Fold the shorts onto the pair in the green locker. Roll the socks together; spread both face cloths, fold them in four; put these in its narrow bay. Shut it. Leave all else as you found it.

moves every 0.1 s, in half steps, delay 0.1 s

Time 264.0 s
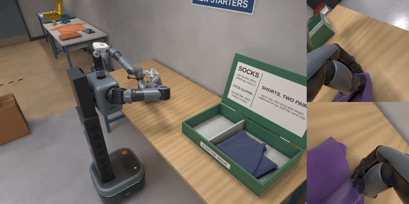C535 R503768661493599490559512580000t516544621i524553623m506557624r487552621e508698558 L463751638500600500457500590000t518456622i525441626m506445624r487450621e389667708

hold
R500504500t507532481 Le503490497
R502496499t508534481i498481490m500488494r500499500
R503486500502500499500
R504476499503500497500m500487494
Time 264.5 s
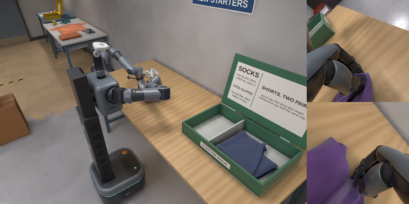C535 R503767661493599491560512579000t515545621i524552623m506558625r487551621e508697558 L464751638500600500457500590000t518456622i525441626m506445624r487450621e390665707

R503468500505500496500r500499500
R503464497505500496500i498480490
R506464495505500496500
R506466492505500496500m500486493e503480485
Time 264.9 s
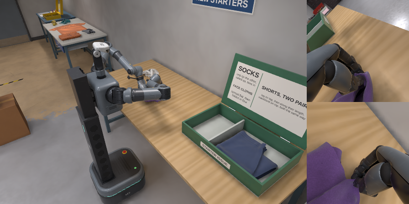C535 R504761661496600494560508580000t515545621i524552624m506558625r487550621e509695555 L463751638500600500457500590000t518456622i525441626m506445624r487450621e390665707

R510470487505500496500t508533480m500485493e502480475
R511472483506500498500e504486473
R514476480505500496500e504486471
R511480483505500496500r500499500e502490475
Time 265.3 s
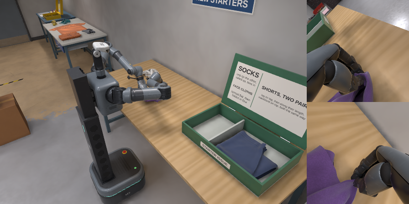C535 R506754658498600498560503580000t515545621i524552624m506558625r487550621e509691550 L464751638500600500457500590000t518456622i525441626m506445624r487450621e390665707

R507488486i498479489
R506492492
R503494495500500500500 L500500500
hold
